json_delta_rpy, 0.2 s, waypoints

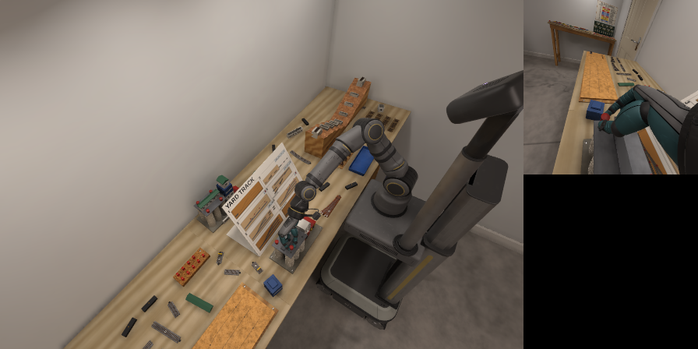R 283 449 166, -41 26 -87, 50 86 2, 2, tips 14 28 105, 14 50 106, 5 37 57. Base. Camera 54 818 1091, 44 -49 -76, -80 -59 -8

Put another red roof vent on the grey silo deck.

{"arm": {"position": {"x": -1.7, "y": 1.8, "z": -9.6}, "rotation": {"roll": -0.1, "pitch": 0.0, "yaw": 0.3}, "grip": 0.00, "thumb": {"thumb_x": -0.3, "thumb_y": 5.0, "thumb_z": -1.2}, "index": {"index_x": 0.6, "index_y": -4.7, "index_z": -1.3}, "middle": {"middle_x": -0.1, "middle_y": -0.1, "middle_z": 0.2}}, "base": {"forward": -0.1, "left": 0.1, "turn_left": 0.0}}
